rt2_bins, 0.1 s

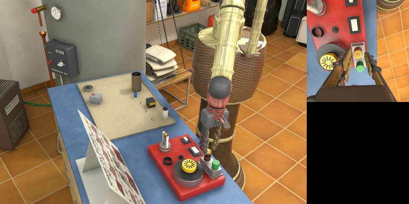R 306 645 150, 1 0 -100, -98 -20 -1, 35. Base. Camera 685 1513 997, -14 -81 -57, -99 15 2

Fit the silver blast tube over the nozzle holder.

0 131 118 132 128 128 131 187 128 128 128
